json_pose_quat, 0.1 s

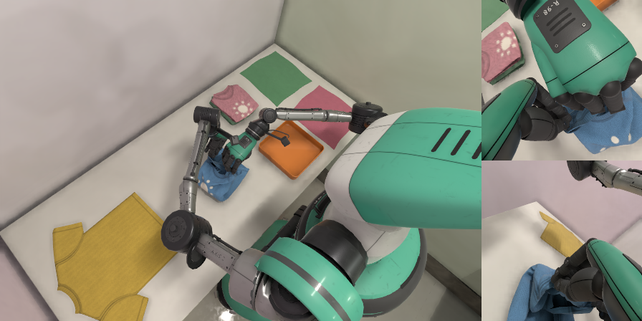R 394 -4 105, -1 40 -92, -6 92 40, 0, tips 13 44 124, 22 48 125, 3 50 126, -13 47 122, -27 49 109. L 486 8 108, -5 44 -90, -9 89 44, 0, tips 13 -44 124, 21 -50 126, 4 -51 127, -12 -47 122, -28 -49 109. Base. Camera 140 344 992, 26 -39 -88, -71 -69 10
{"right": {"position": [0.394, -0.004, 0.105], "rotation": [0.000, 0.028, -0.979, -0.204], "gripper": 0.000, "thumb": [0.013, 0.044, 0.124], "index": [0.022, 0.048, 0.125], "middle": [0.003, 0.050, 0.126], "ring": [-0.013, 0.047, 0.122], "little": [-0.027, 0.049, 0.109]}, "left": {"position": [0.486, 0.008, 0.108], "rotation": [0.012, 0.049, -0.973, -0.227], "gripper": 0.000, "thumb": [0.013, -0.044, 0.124], "index": [0.021, -0.050, 0.126], "middle": [0.004, -0.051, 0.127], "ring": [-0.012, -0.047, 0.122], "little": [-0.028, -0.049, 0.109]}, "base": [0.000, 0.000, 0.000]}

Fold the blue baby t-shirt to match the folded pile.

{"right": {"position": [0.396, -0.022, 0.088], "rotation": [0.004, 0.030, -0.974, -0.224], "thumb": [0.017, 0.064, 0.115], "index": [0.020, 0.039, 0.121], "middle": [0.005, 0.044, 0.123], "little": [-0.027, 0.050, 0.109]}, "left": {"position": [0.489, -0.011, 0.093], "rotation": [0.012, 0.049, -0.967, -0.248], "thumb": [0.017, -0.064, 0.116], "index": [0.019, -0.038, 0.120], "middle": [0.005, -0.043, 0.123], "ring": [-0.012, -0.046, 0.122]}}
